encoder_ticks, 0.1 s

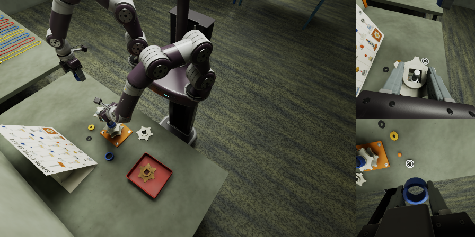R joints 38 9 25 109 1 37 -37, 326 -395 314, 0 1 -100, -3 -100 -1, 47. L joints -27 16 65 68 -89 -48 -141, 392 -165 264, -2 -82 -57, -100 2 0, 46. Torso joints 802. Base. Camera 585 408 1001, -45 -27 -85, -57 82 4
2482,2153,2331,3285,2056,2471,1627,47,1741,2231,2790,2820,1036,1506,441,46,802,0,0,2048

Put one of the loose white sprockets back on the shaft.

2482,2152,2331,3285,2056,2471,1627,37,1739,2256,2801,2800,1053,1509,418,36,802,0,0,2048
